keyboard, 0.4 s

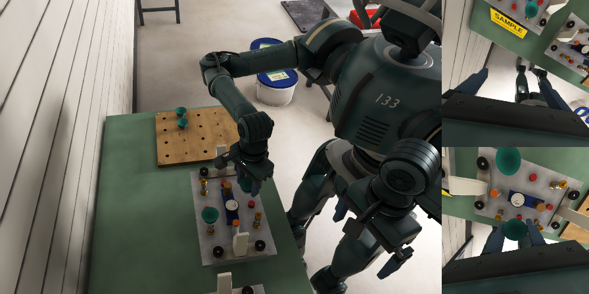R 81 700 543, 0 100 1, -63 -1 78, 44. L 260 549 299, 0 100 0, -41 0 91, 110. Base. Camera 902, 1 72 70, 100 -2 0

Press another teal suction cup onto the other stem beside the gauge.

R> d28 f21 s34 x8
